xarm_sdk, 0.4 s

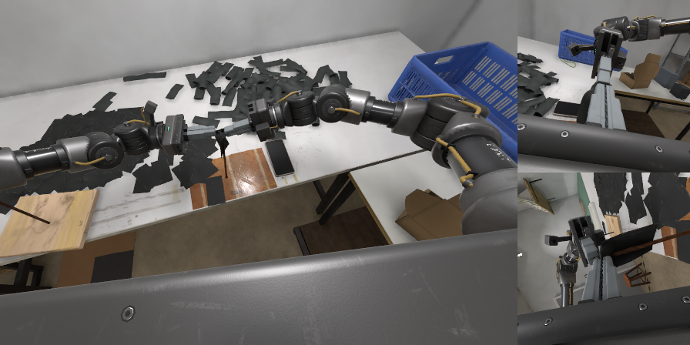R 527 26 218, -2 96 -26, -5 -26 -96, 2. L 526 77 224, 1 -100 0, -100 -1 5, 1. Base. Camera 118 -8 664, 51 -6 -86, -12 -99 0
right.set_servo_cartesian([526.6, 25.8, 218.4, -105.3, 2.9, 0.4])
right.set_gripper_position(12)
left.set_servo_cartesian([526.3, 76.6, 224.3, 90.3, -87.2, 0.1])
left.set_gripper_position(7)
base.move(0.0, 0.0, 0.0)

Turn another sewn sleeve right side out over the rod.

right.set_servo_cartesian([525.6, 27.4, 185.4, -105.0, 1.8, 0.0])
right.set_gripper_position(2)
left.set_servo_cartesian([524.7, 76.8, 191.6, 89.9, -88.4, 0.4])
left.set_gripper_position(0)
